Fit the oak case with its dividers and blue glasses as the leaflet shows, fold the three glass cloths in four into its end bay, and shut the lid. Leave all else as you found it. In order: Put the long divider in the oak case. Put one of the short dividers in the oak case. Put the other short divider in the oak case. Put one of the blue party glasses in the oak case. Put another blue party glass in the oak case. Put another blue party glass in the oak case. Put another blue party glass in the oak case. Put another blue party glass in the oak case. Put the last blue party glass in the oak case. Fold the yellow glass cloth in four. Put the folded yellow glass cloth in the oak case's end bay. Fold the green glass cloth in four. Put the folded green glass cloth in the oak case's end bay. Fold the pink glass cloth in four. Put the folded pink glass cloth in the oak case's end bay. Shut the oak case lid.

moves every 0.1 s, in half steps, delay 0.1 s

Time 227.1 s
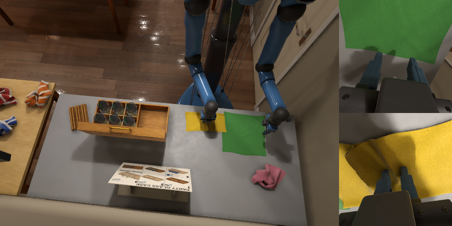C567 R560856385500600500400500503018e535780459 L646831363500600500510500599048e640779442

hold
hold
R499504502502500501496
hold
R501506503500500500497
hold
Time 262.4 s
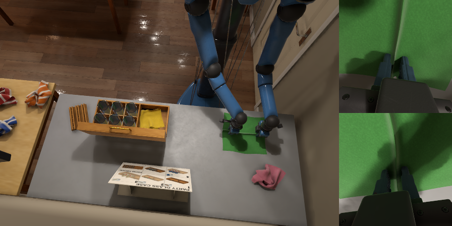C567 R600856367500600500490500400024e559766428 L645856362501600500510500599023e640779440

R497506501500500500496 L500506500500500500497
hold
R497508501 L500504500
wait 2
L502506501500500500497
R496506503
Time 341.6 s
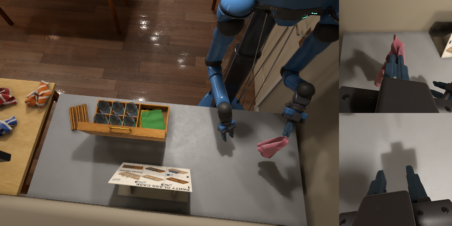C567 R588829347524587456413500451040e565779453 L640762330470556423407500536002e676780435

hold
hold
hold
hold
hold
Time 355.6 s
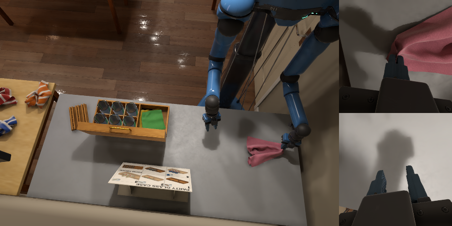C567 R566827362509595470403502476040e569778459 L678848338496599485404500527002e674781427

R567504493509530500500
R570502492509532500500
R572502493510532499500
R572502493510532499500
R571504495512532499500
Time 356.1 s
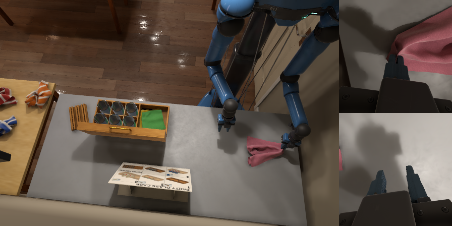C567 R586828360500597477400502506040e563780450 L678848338496599485404500527002e674781427

R571504495512532499500
R571504495510532499500
R569504494510532499500
R563510493510532499500
R558516493508532498500
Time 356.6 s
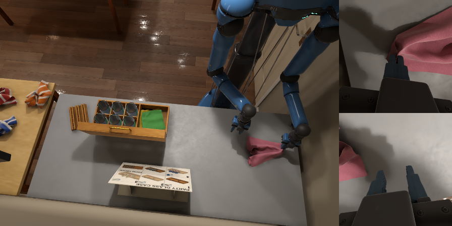C567 R604830358495599487407500536040e568781435 L678848338496599485404500527002e674781427

R554522493507532495500
R550526491506532494500
R550526491506532494500
R550526491506532494500
R548526492506532494500
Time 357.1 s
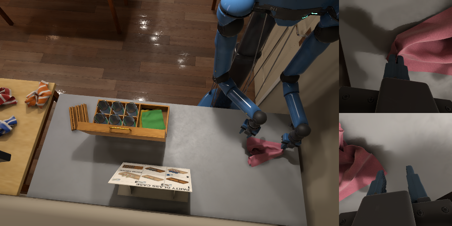C567 R619837356496600494423501563040e576779425 L678848338496599485404500527002e674781427

R547524493506530494500
R542520493505526496500
R535518494504522497500
R527514496504518497500
R522510498502514496500
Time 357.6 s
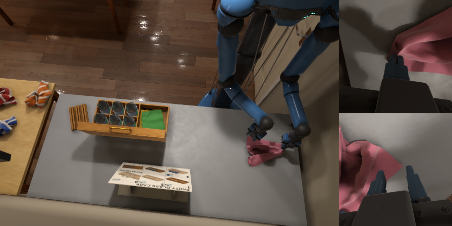C567 R629843354499600500440499580040e582777418 L678848338496599485404500527002e674781427

R515506497501508498500
R508506498501504498500
hold
hold
hold
R500510500
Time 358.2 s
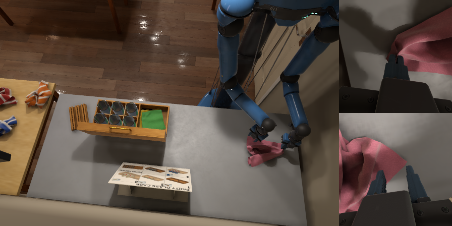C567 R632844353500600500443500582040e583776416 L678848338496599485404500527002e674781427

R501524498
R501536498500502500500
R501540498
R501536498
R501528498
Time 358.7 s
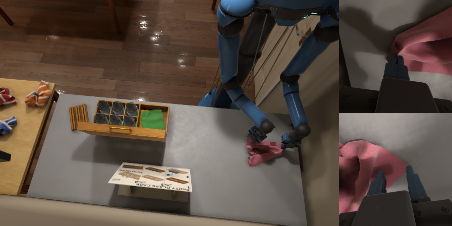C567 R632852353500600500444500583040e585776414 L678848338496599485404500527002e674781427

R500516500
R502504501
hold
hold
hold
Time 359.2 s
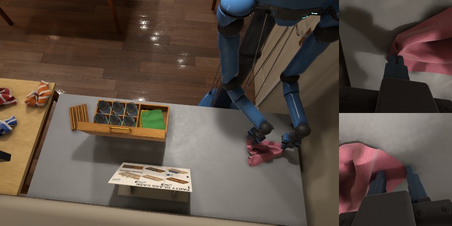C567 R632855353500600500444500583040e585775414 L678848338496599485404500527002e674781427

R498502499
hold
R500502500
hold
R500502500
R500502500
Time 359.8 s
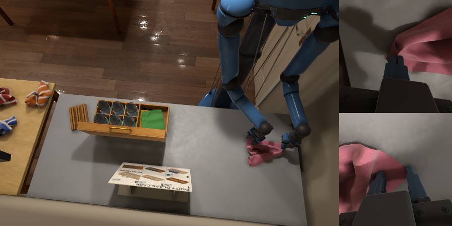C567 R632856353500600500444500583040e585775414 L678848338496599485404500527002e674781427

R500502500
R500502500500500500496
hold
R499504502
hold
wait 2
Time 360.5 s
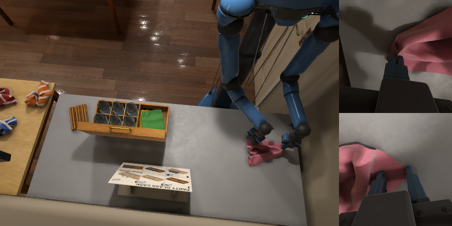C567 R632856353500600500444500583036e585775413 L678848338496599485404500527002e674781427

R500504500500500500496
hold
R499504502500500500496
hold
R499502502500500500497
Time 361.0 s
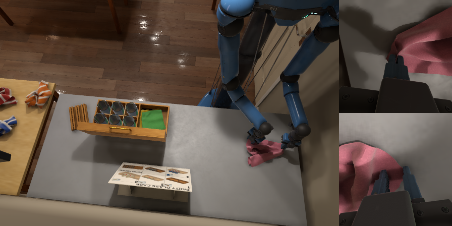C567 R632856353500600500444500583029e585775413 L678848338496599485404500527002e674781427

R499504502
R500504500500500500497
hold
R499504502500500500497
hold
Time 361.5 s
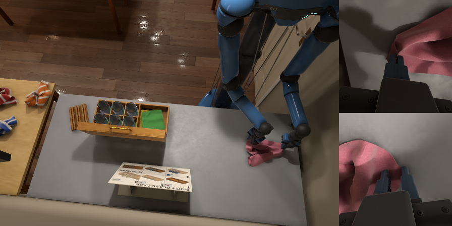C567 R632856353500600500444500583021e585775413 L678848339496599485404500527002e674781427

R499504502500500500496
hold
R499504502500500500497
hold
R500504500500500500497
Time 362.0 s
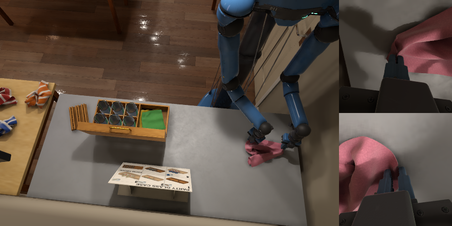C567 R632856353500600500444500583015e585775414 L678848338496599485404500527002e674781427

hold
R499504502500500500497
hold
R499504502502500501497
hold
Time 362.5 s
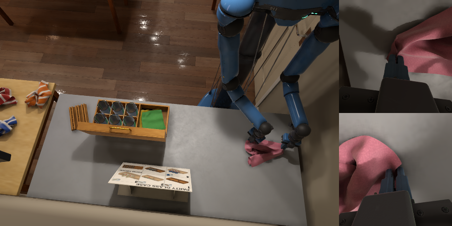C567 R632856353500600500444500583004e586775413 L678848338496599485404500527002e674781427

hold
hold
hold
R499506502
hold
hold
hold
hold
hold
R498504504
hold
R498506504
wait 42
R500500500500500500500
hold
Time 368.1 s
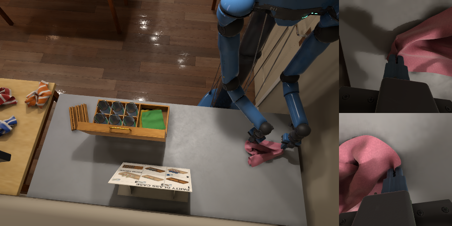C567 R633856352500600500444500583003e586775413 L678848338496599485404500527002e674781427

hold
hold
R500500500
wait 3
R499500502500500500510
hold
hold
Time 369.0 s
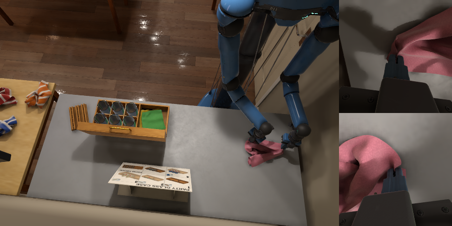C567 R633856352500600500444500583003e586775413 L678848338496599485404500527002e674781427

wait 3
R500500500500500500494
R500500500500500500494
R500500500500500500494
hold
hold
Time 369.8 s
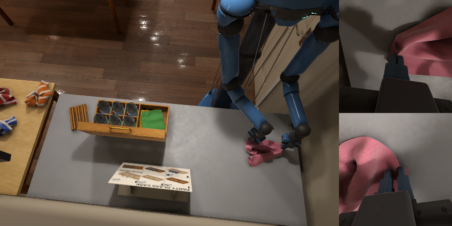C567 R633856352500600500444500583004e586775413 L678848338496599485404500527002e674781427

R500500500500500500495
hold
hold
hold
hold
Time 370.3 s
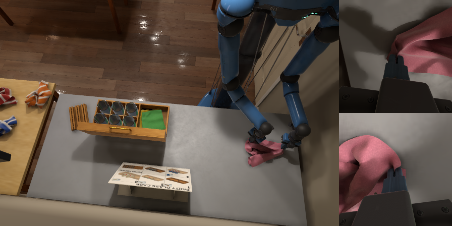C567 R633856352500600500443500582002e586775413 L678848338496599485404500527002e674781427

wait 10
R498498499500500500512
R499496497499500502530
R500492496
R503488495500502500540
R504488493500502500530
R504492493
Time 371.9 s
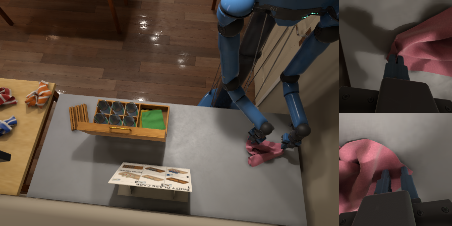C567 R633854351500600500444500583036e586775413 L678848338496599485404500527002e674781427

R502496496
hold
R500498500
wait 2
R501504498
R503508495
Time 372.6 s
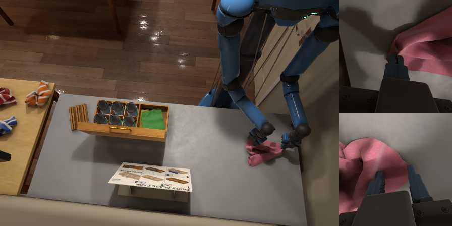C567 R633854351500600500444500583045e587775412 L678848338496599485404500527002e674781427

R504510493
R505510496
R504506497
hold
hold
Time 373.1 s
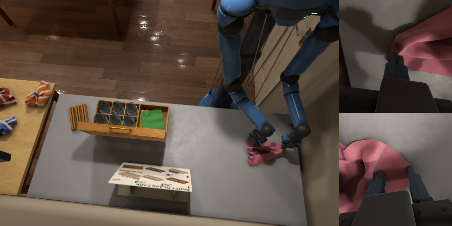C567 R634856349500600500444500583045e588774410 L678848338496599485404500527002e674781427

hold
hold
R500504500
R500506500
R500506500
R499508502500500500497
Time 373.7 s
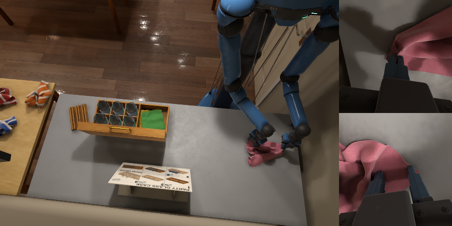C567 R634856349500600500444500583045e588774410 L678848338496599485404500527002e674781427

R499506502500500500509
R499506502500500500505
hold
hold
hold
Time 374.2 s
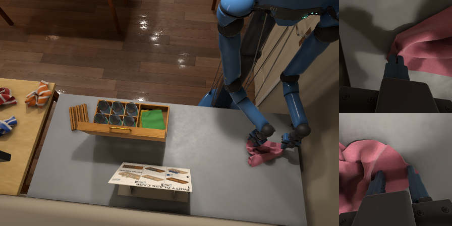C567 R634856349500600500444500583040e588774410 L678848338496599485404500527002e674781427

hold
hold
R500504500500500500506
hold
R500506500500500500490
hold
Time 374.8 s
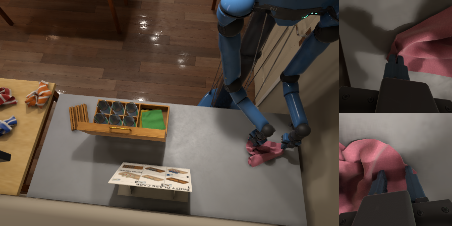C567 R634856349500600500444500583030e588774410 L678848338496599485404500527002e674781427

R497506501500500500505
hold
R499504502
hold
R499506502
hold
R499506502500500500497
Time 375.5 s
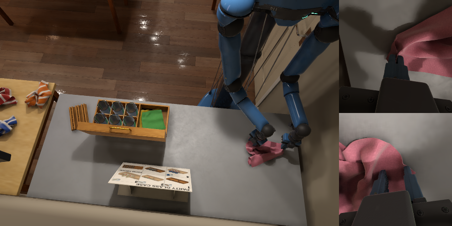C567 R634856349500600500444500583032e588774410 L678848338496599485404500527002e674781427

hold
hold
hold
R497506501500500500497
hold
R499506502500500500497
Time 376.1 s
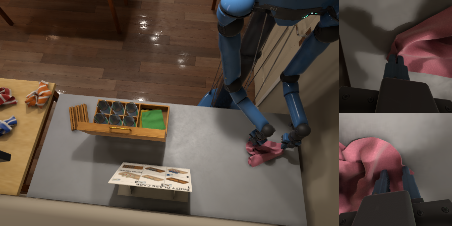C567 R634856349500600500444500583027e588774410 L678848339496599485404500527002e674781427

hold
hold
hold
R499506502500500500496
hold
hold
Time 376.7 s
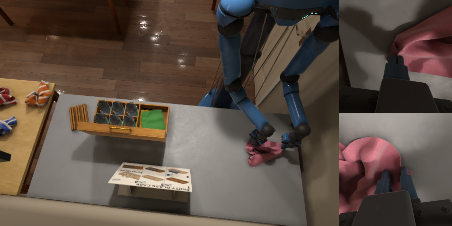C567 R634856349500600500444500583021e588774410 L678848339496599485404500527002e674781427

hold
R500506500500500500496
hold
R499506502500500500497
hold
R499504502500500500497
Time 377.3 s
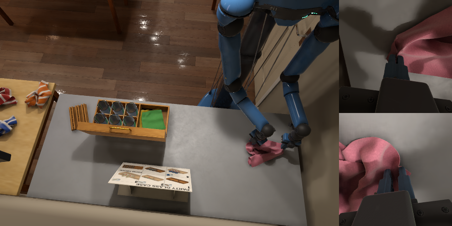C567 R634856349500600500444500583015e588774410 L678848339496599485404500527002e674781427

hold
R499506502
hold
R499506502500500500494
R499506502502500501494
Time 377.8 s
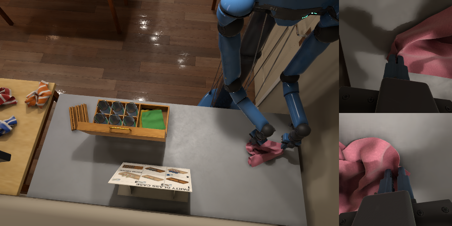C567 R635856349500600500444500583004e588774410 L678848339496599485404500527002e674781427

R497506501
hold
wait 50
R497504501500500500497
hold
hold
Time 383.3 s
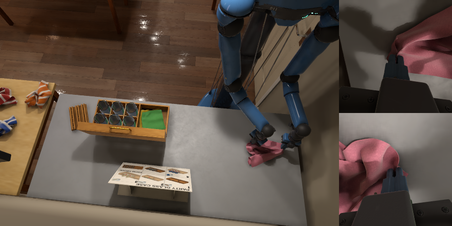C567 R635856349500600500444500583004e588774410 L678848339496599485404500527002e674781426

hold
hold
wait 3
R497500501499500502500 L502496501500498500500
R496496500497498501500 L502494501501496503500
R495492497496498498500 L501492503503494504500
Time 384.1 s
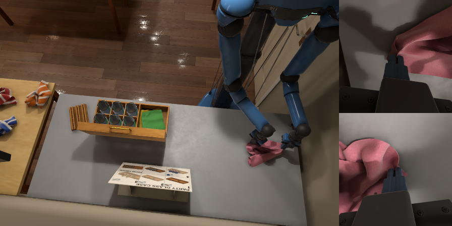C567 R635856349500600499444501583002e588774410 L678847339495599485404499527002e674781427

R493486496496498498500 L499488502504492505500
R493482496496498498500 L499484502503492506500
R492478493495498497500 L499480502503490506500
R491474491493498496500 L496478500502488505500
R490470490493496496500 L493474496501486507500
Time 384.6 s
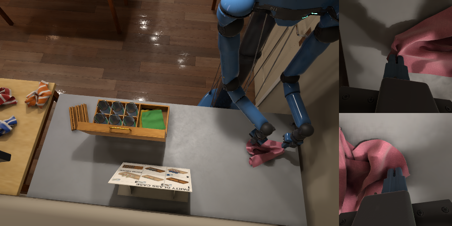C567 R633851347504600495442507581002e584776414 L678843339491599488402493519002e675781426

R488466489490496497500 L490472493500484509500
R486464488490496497500 L487468486495482509500
R483460484490498497500 L483464484495480509500
R481460481488498496500 L483462484495480509500
R479460480488498498500 L483460482493480510500
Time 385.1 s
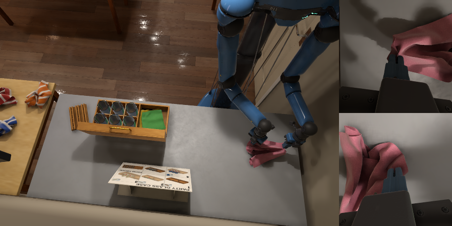C567 R630841343508599486440516579002e580778418 L674835336485598484401485503002e675781425

R478460481489498499500 L483460482493480510500
R478458481489498499500 L483460482493480508500
R478458481489496499500 L484460480493478508500
R476460480489498499500 L484460480493478510500
R476460480489498499500 L484460480493480510500
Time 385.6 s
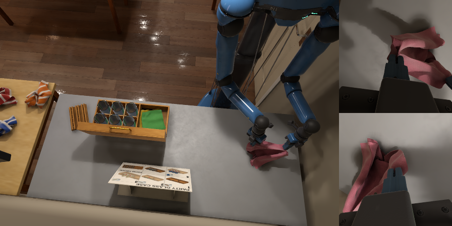C567 R624829338511596475439526575002e577779421 L669824331481595475404477486003e675780425

R476460480489498499500 L482462479493482508500
R476460480489498499500 L480464478492484507500
R476460480488498501500 L478464477490486506500
R473462479488500501500 L477464479490488506500
R471464478488500501500 L476466478490490506500
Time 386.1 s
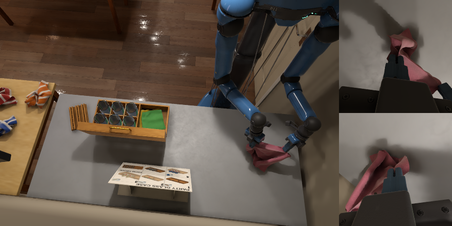C567 R618818332513593465438536570002e574779423 L663814325478591465409468475003e674780423

R469466477487500502500 L475468475489492503500
R468466476487502502500 L473468474489492503500
R466468475487502502500 L474468477489492503500
R467468473487502502500 L474470477489492503500
R467466473486502504500 L475468475489492503500
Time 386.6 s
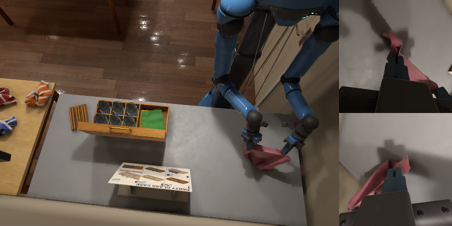C567 R610809326513588454439543566002e573779423 L655806319477587456412462472003e674780421

R466466475486502504500 L475468475487492502500
R466466475487502502500 L475468475487492502500
R466468475487502502500 L476468478489494503500
R466466475487502502500 L476468478488494505500
R466466475487504502500 L475468475488492505500
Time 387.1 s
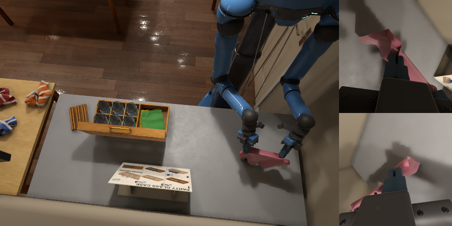C567 R602800319511582444439550561002e572779423 L648798313476581446415456471003e673780418

R466466475486504504500 L477468476489492503500
R466468475486502504500 L478470477490492501500
R469470477489502503500 L480472478490492501500
R473472479490502501500 L483474482490492501500
R474476481490502501500 L485478485492494502500
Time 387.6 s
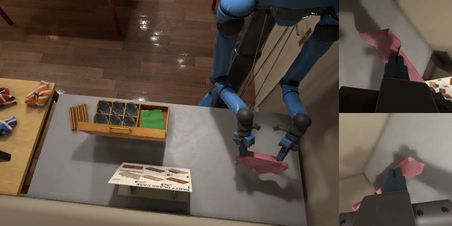C567 R594791312509575435439556556002e571779421 L640790307477574437419450471003e671779414

R475478484492502502500 L487480486492494502500
R480480487494502503500 L490482485495494502500
R483484489494502503500 L492484489495494502500
R485488490495502502500 L496488491
R486490492496502503500 L498492492496496500500
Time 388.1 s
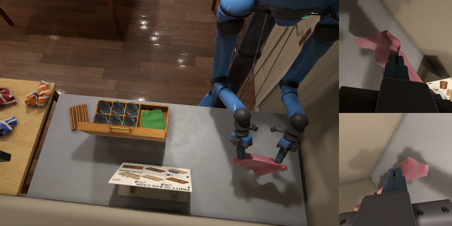C567 R590786309508571430439559553002e570779421 L636785304477571433421446471003e670779413

R488494496 L500494496
R492496498499502502500 L503496499
hold
hold
L505500498
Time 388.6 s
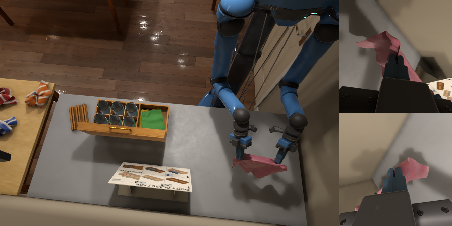C567 R588784308508569428439560552002e570779420 L635784303477569432421445471003e669779412

hold
hold
hold
hold
hold
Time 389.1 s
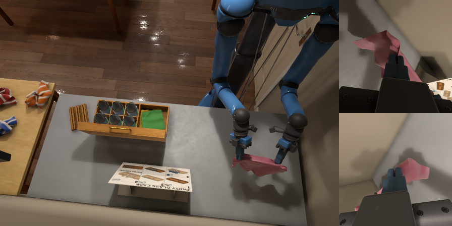C567 R588784307508569428439560552002e570779420 L635784302477569432421445471003e669779412

hold
hold
hold
hold
hold
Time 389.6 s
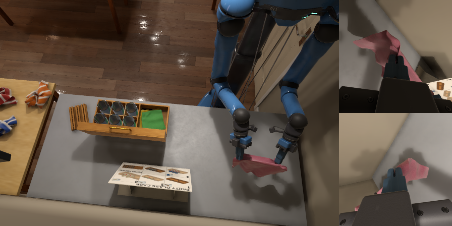C567 R588784307508569428439560552002e570779420 L635784302477569431421445471003e669779412

hold
hold
hold
hold
hold
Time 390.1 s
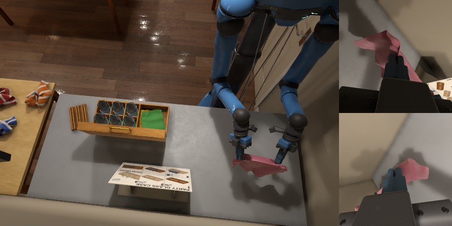C567 R588784307508569428439560552002e570779420 L635784302477569431421445471003e669779412

hold
hold
hold
hold
hold
